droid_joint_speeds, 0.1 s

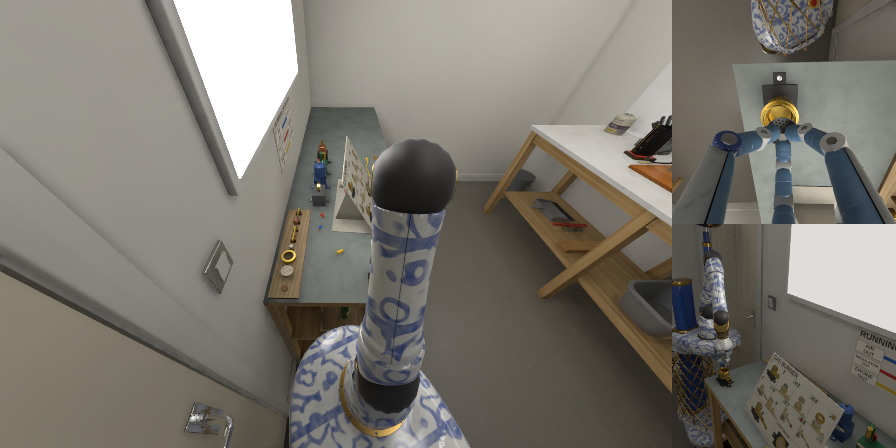R joints 21 17 -16 127 9 37 -77, 348 -201 117, 1 1 -100, 83 56 1, 7, tips 0 -14 145, 10 5 146, -9 5 146. Torso joints 583. Base. Camera 14 117 759, 64 -29 -71, -42 -91 0

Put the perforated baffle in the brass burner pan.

[0.02, 0.04, 0.01, 0.00, 0.02, -0.04, -0.03, 1.00, 0.000, 0.000, 0.000, 0.000, 0.000, 0.000, 0.000, 0.000, 0.000, 0.000, 0.000, 0.000, 0.00]
